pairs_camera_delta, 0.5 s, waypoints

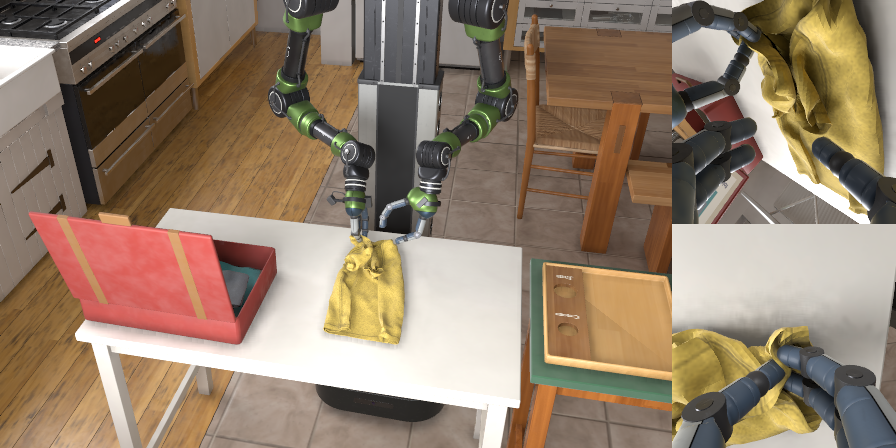R 69 34 2060, 12 84 53, 27 -54 79, 0, tips 0 -7 146, 12 3 147, -12 4 147. L 154 19 1957, -70 68 23, 68 73 -7, 43, tips 0 31 146, 12 -29 147, -12 -30 146. Base. Camera 1232, -1 -83 -56

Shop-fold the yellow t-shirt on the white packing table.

R: position x=+0 y=+0 z=+0 thumb thumb_x=+0 thumb_y=+32 thumb_z=-22 index index_x=+0 index_y=-25 index_z=-15 middle middle_x=+0 middle_y=-26 middle_z=-15 | L: position x=+11 y=-4 z=+35 rotation rx=-8.7 ry=+34.9 rz=+3.1 thumb thumb_x=+0 thumb_y=+0 thumb_z=+0 index index_x=+0 index_y=+0 index_z=+0 middle middle_x=+0 middle_y=+0 middle_z=+0 | base forward=+0 left=+0 turn_left=+0.0
